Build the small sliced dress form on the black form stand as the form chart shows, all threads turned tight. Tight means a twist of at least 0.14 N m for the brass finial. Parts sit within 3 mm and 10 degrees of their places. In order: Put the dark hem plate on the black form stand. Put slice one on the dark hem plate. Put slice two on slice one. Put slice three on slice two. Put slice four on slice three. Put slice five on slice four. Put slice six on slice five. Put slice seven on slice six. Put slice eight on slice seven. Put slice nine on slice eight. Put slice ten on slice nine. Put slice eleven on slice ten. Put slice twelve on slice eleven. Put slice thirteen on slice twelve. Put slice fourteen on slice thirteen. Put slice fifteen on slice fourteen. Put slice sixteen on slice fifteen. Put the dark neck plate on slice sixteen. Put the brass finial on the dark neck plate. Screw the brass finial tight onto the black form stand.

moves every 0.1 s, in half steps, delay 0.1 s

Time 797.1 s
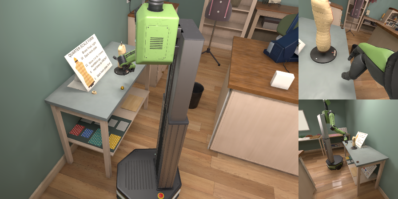C539 R473734616482595524568494573033t515514624i515579625m506543574r490540566e528654587

hold
hold
R500502500500500500500
R500502500
R500510500e498510499
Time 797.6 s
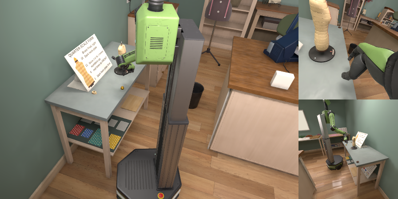C539 R473734615483596524570494572033t515514624i515579625m506543574r490540566e527655586

R500524500e500524500
R500536500e500536500
R500534500e500534500
R500520500
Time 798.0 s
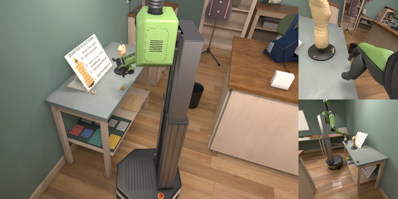C539 R473740615483596524570494572033t515514624i515579625m506543574r490540566e527661586

hold
hold
hold
hold
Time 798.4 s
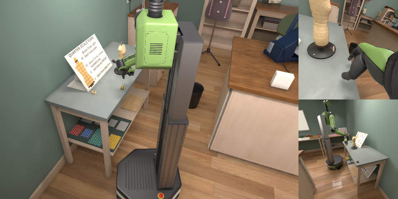C539 R473741615483596524570494572033t515514624i515579625m506543574r490540566e527661586

B500500501
B500500510
B500500524
R499498497 B500500540
R496498499 B500500553
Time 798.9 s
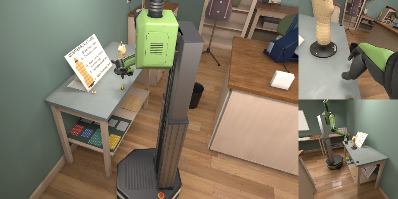C539 R468741613482596523567494574033t515514624i515579625m506543574r490540566e521661585

R496500499 B500500564
B500500572
R499500497 B500500576
B500500577
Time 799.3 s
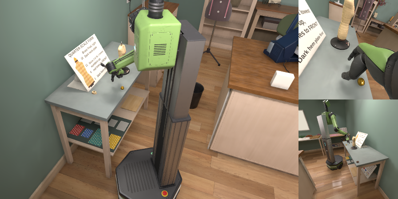C539 R446741600478596520551494586033t515514624i515579625m506543574r490540566e503661583

B500500574
B500500569
B500500559
R502500501 B500500547
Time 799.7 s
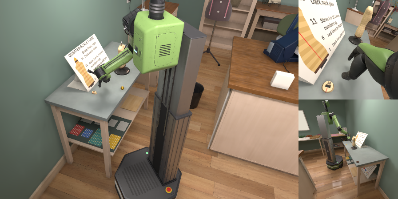C539 R425741581475596515533494594033t515514624i515579625m506543574r490540566e485661576

B500500533
B500500517
R501500503
R503500503
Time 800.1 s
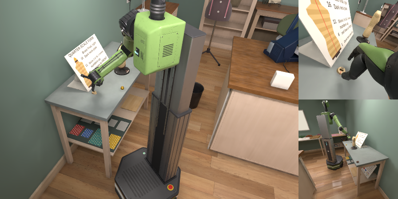C539 R418741572474596513525494597033t515514624i515579625m506543574r490540566e480661574

hold
hold
hold
R498508499500502500500t500501500i500499500
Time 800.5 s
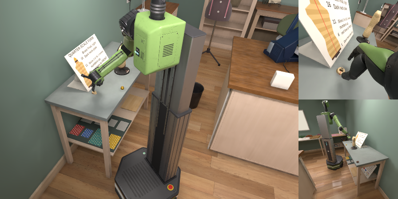C539 R419741573473596513525494597033t515514624i515579625m506543574r490540566e480661574

R494518498498502499500
R492526499496502499500
R489530500496504499500
R491534501496504499500
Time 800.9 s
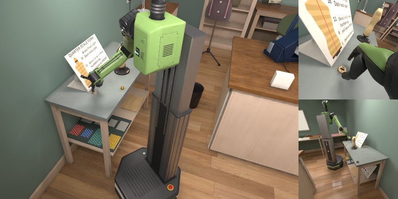C539 R418745573474596512526496596032t515515624i515579625m506543574r490540566e479664571

R491534501496502499500
R493526502496500499500
R496518500
R500510500
